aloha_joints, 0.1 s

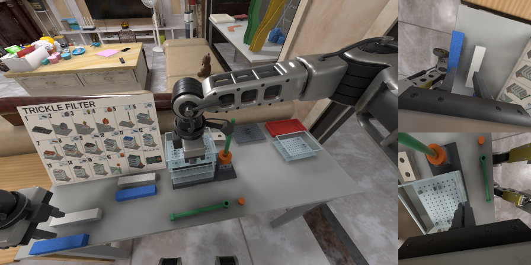R joints 92 14 -100 106 -91 80 -7, 354 11 943, 0 0 -100, -99 -16 0, 3. L joints 84 104 -120 132 -114 63 -49, 215 392 845, 0 0 -100, 99 14 0, 39. Torso joints 441. Base. Camera 119 -2 1313, 67 -2 -74, -3 -100 0
[1.467, 1.822, -2.089, 2.301, -1.991, 1.102, -0.862, 0.36, 1.603, 0.236, -1.747, 1.842, -1.588, 1.402, -0.125, 0.02, 0.441, 0.000, 0.000, 0.000]

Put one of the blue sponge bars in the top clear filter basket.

[1.443, 1.907, -2.123, 2.303, -2.027, 1.059, -0.930, 0.36, 1.605, 0.238, -1.746, 1.845, -1.588, 1.403, -0.123, 0.00, 0.440, 0.000, 0.000, 0.000]
